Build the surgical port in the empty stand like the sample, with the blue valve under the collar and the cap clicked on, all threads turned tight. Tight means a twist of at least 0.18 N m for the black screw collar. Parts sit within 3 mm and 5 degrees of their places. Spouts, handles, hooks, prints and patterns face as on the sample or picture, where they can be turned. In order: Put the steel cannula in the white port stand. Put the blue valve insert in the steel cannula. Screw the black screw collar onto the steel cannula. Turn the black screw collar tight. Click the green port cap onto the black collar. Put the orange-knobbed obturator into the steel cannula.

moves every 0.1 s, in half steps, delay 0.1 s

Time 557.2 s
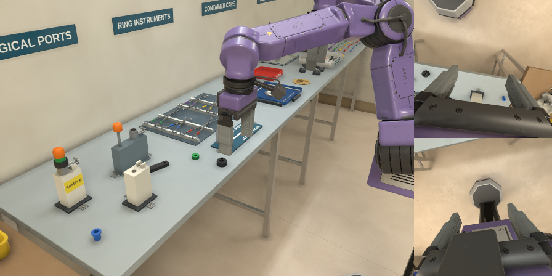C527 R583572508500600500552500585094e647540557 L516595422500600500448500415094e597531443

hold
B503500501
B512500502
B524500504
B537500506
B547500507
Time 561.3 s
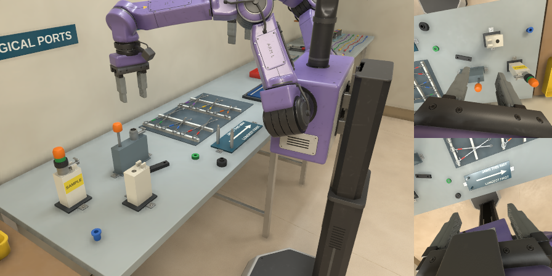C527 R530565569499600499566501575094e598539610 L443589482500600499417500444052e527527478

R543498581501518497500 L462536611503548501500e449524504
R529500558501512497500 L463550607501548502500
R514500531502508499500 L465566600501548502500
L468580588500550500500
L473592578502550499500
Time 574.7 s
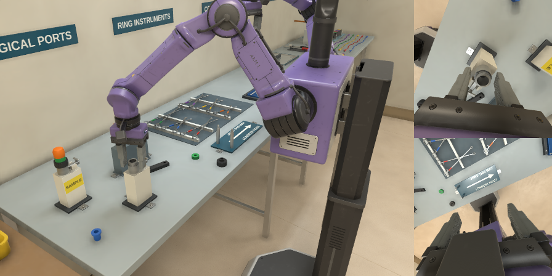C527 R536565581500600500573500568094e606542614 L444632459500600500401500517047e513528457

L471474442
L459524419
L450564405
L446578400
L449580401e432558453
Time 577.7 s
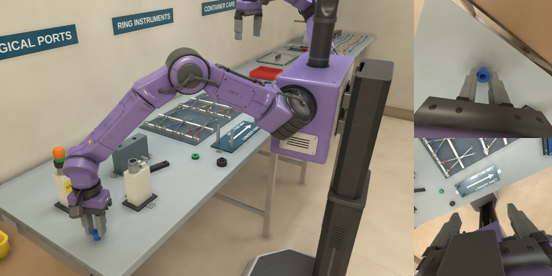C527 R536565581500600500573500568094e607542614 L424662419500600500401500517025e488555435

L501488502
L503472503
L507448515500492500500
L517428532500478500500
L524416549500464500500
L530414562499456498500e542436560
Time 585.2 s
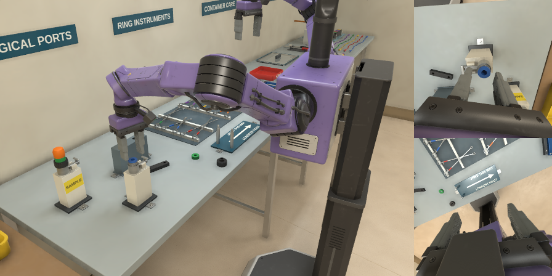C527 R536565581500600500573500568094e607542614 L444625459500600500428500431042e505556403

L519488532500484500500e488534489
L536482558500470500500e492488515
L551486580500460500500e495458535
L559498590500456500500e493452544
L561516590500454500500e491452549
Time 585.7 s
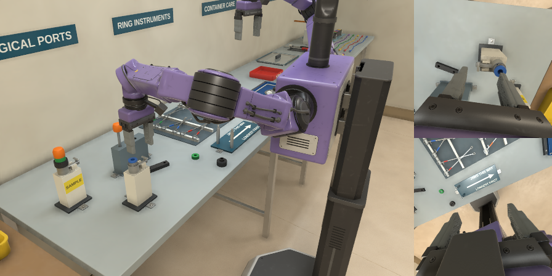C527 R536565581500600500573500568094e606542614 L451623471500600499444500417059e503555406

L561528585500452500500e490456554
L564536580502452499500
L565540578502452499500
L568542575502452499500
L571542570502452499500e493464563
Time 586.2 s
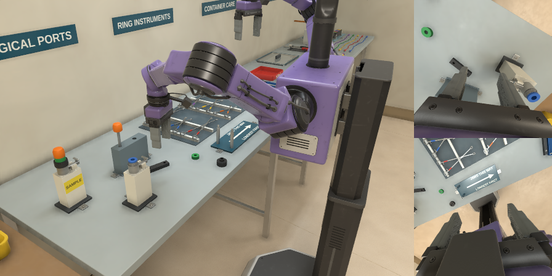C527 R536565580500600500573500568094e606542614 L465630488500600499476499403059e501546419

L576544566502452499500e496466564
L579544561502452499500e499468568
L583544555502452499500e503466573
L584542553502452499500e508466577
L587542549500452500500e512468582
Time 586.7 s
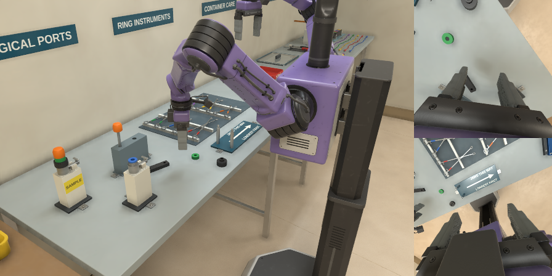C527 R536565581500600500573500568094e606542614 L481639501500600500511500401059e500538434

L589544547500452500500e518470587
L591544542500452500500e523472589
L593542539502452499500e530472593
L594540537502452499500e538472597
L589538534502454499500e549474600
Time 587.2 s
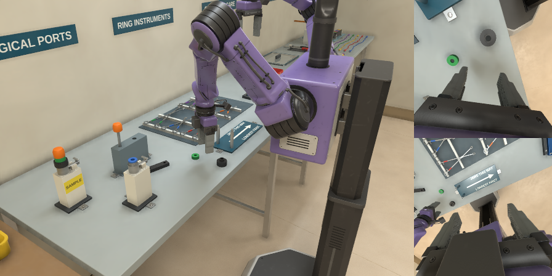C527 R536565581500600500573500568094e606542614 L499648510500600499542499409059e504533450

L574532527502462499500
L552524519502472499500
L530514509
hold
L503502501500498500500
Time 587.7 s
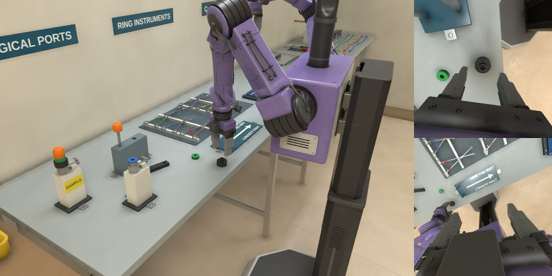C527 R537565581500600500573500568094e606542614 L512653514500600500561500421059e513530466

hold
hold
L501514502
L500530500
L499554503
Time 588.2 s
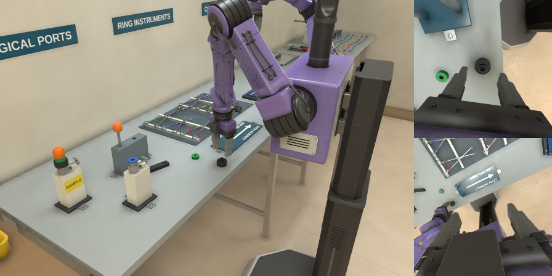C527 R537565581500600500573500568094e606542614 L512655515500600500562500421059e513530469

L499566503
L501562502e493530557
L501546502e494524540
L500526500
hold
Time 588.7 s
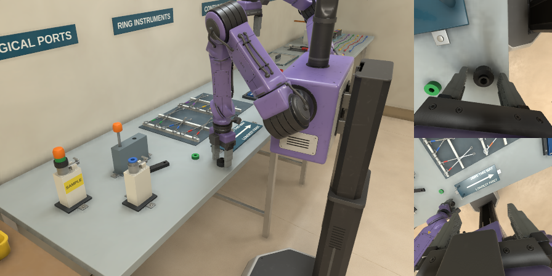C527 R536565581500600500573500568094e607542614 L512667515500600499562499421059e511536479

hold
L500500500502500499460
L500498500502500499460
L500498500500500500460
L500500500500500500490
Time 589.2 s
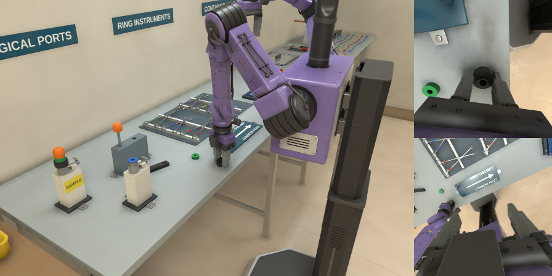C527 R536565581500600500573500568094e607542614 L511667515500600500562500421036e511536479

L500498500500500500490
L497484499500500500490
L490464495500498500500
L463444485500486500500
L430432472500472500500
L403428460500460500500e482478392
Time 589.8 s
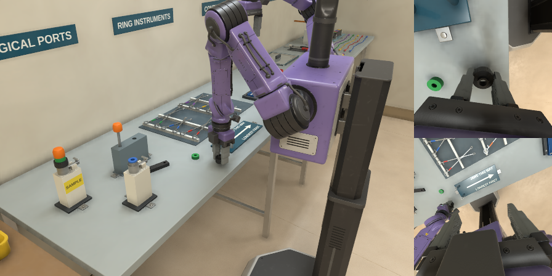C527 R536565581500600500573500568094e607542614 L510662514500600500563500422036e511533474

L390430452500454500500e485484396
L387434444498452501500e494488403
L388434440498452501500e501490413
L391434435498452501500e508492422
L393432430498452501500e513492431
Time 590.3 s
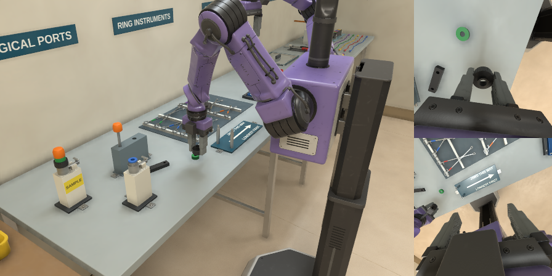C527 R536565581500600500573500568094e606542614 L488647504501600501584500446036e508530452

L397432422498450501500e518492438
L401432416498450501500e521494443
L408432410498450501500e523494448
L412434404498450501500e523496453
L417438399498450501500e522496457
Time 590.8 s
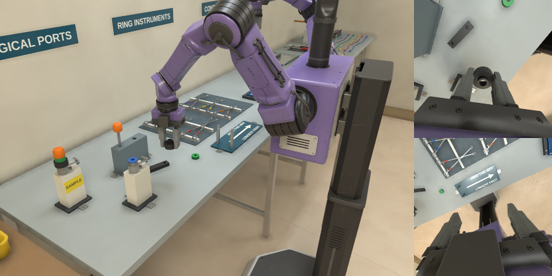C527 R536565581500600500573500568094e606542614 L464631486501600501599499483036e513529435

L421444393498450501500e517498463
L426452387498452501500e517494480
L430460388498454501500e517488507
L445470407498462501500e512486525
L459478433499472503500e509488533
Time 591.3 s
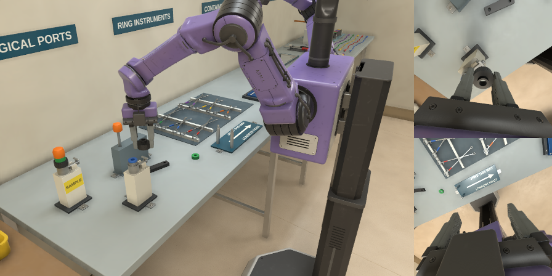C527 R536565580500600500573500568094e607542614 L449621463501600501598499519036e516527432

L478490463e504492530
L488500483e502494525
L496504495498498501500
hold
hold
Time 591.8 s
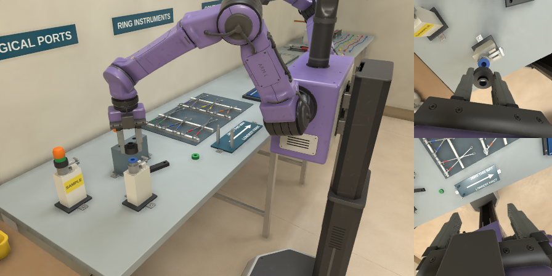C527 R536565581500600500573500568094e607542614 L445620456500600500596500528036e517526436

hold
L499512504
L499526511
L498538513
L496540514
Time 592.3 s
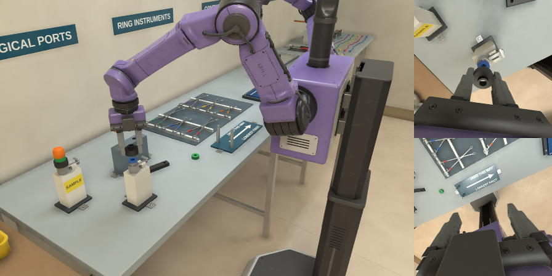C527 R536565581500600500573500568094e607542614 L444623458500600500596500528036e515527438

L497530509
L499520504
L500510500
L502506499
L500504500
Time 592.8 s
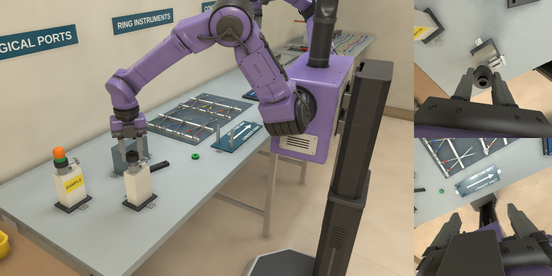C527 R536565581500600500573500568094e606542614 L444628459500600500596500528036e512528439

L500504500
L500506500
hold
L500506500
L500506500
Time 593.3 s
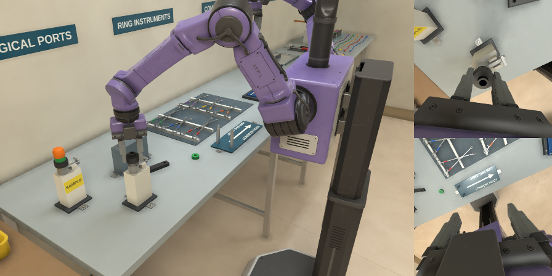C527 R536565581500600500573500568094e606542614 L444629459500600500596500528036e512528439

hold
hold
hold
hold
L500504500500516500500
L500508500500536500500e491510473
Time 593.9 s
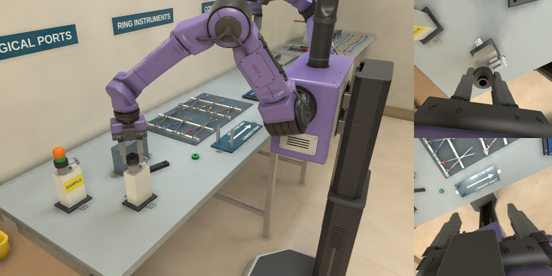C527 R536565581500600500573500568094e606542614 L444629459500600500597500526036e512529439

L500508500500574500500e489518453
L500506500500604500500e490524436
L500504500500626500500
L502504499500634500500e486536425
L500504500502636499500
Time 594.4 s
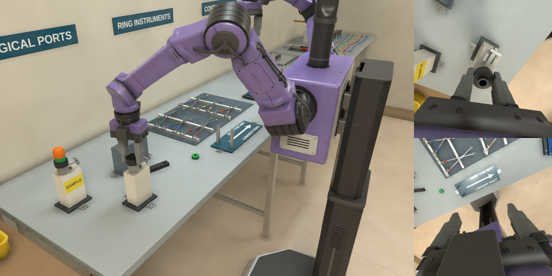C527 R537565581500600500573500568094e606542614 L444630459500600500594500465036e510532430

L500504500501636497500e484548425
L500504500501636497500
L500504500500638500500e487556435
L500504500500638500500
L500504500500638500500e486560444
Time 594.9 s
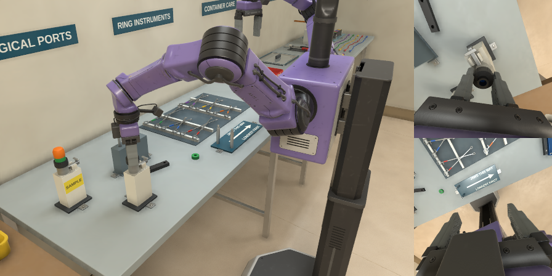C527 R536565581500600500573500568094e607542614 L444630459500600500520500402036e507541415

L502504499500636500500
L502504499500636500500e487562454
L502504499500636500500
L500504500499638498500e489560466
L500504500499638498500
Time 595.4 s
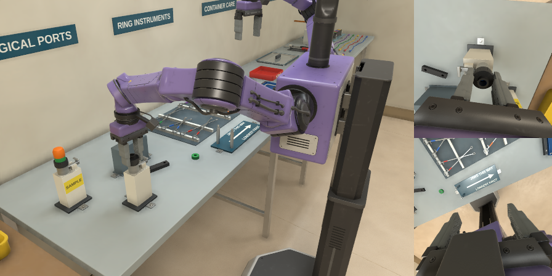C527 R536565581500600500573500568094e607542614 L444630459499600500429499430036e505553405

L500502500499638498500
L502502499500636500500
L502502499500636500500e492546482
L502502499500636500500
L502502499500638500500
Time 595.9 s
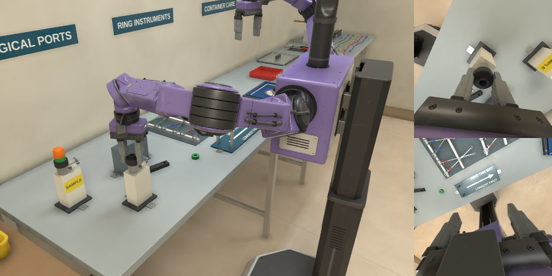C527 R536565581500600500573500568094e607542614 L444630459500600500405500533036e503565400

L500502500500638500500
L500502500500636500500
L500502500500636500500
L500502500500636500500e498526492
L500502500500636500500
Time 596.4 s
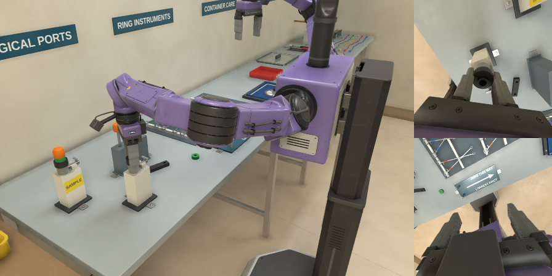C527 R536565581500600500573500568094e607542614 L444630459500600500468500595036e502569398

L502502499500636500500
L502502499500636500500
L502502499500636500500
L500502500500636500500
L500502500500630500500
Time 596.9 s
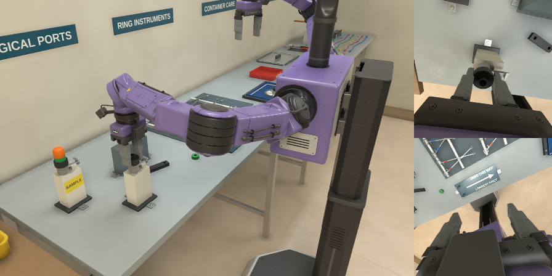C527 R536565581500600500573500568094e607542614 L444630459500600500562500578036e502573397

L500502500500600500500
L500502500500564500500
L500502500500538500500
L500502500500526500500
L500502500500524500500e496510501
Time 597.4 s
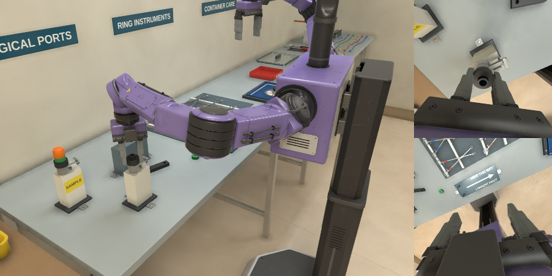C527 R536565581500600500573500568094e606542614 L444630459500600500596500528036e501575397

L500502500500522500500
L501502502500522500500e495532497
L501502502500522500500e494546496
L502502499500516500500
Le499528496
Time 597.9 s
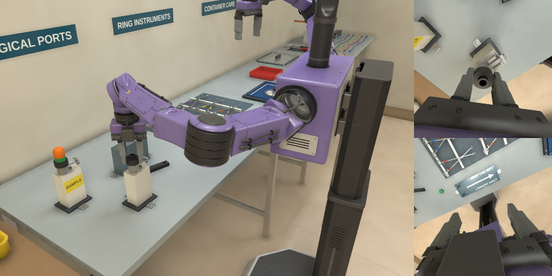C527 R536565580500600500573500568094e606542614 L444630459500600500599500512036e500581397

hold
hold
hold
L500502500
L500502500500500500512
hold
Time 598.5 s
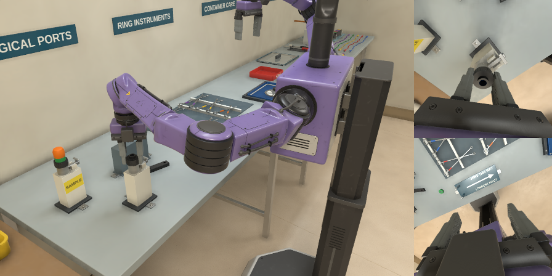C527 R536565581500600500573500568094e606542614 L444630459500600500599500510036e500583397

hold
hold
L500498500500492500500
L500498500500476500500
L500498500500450500500
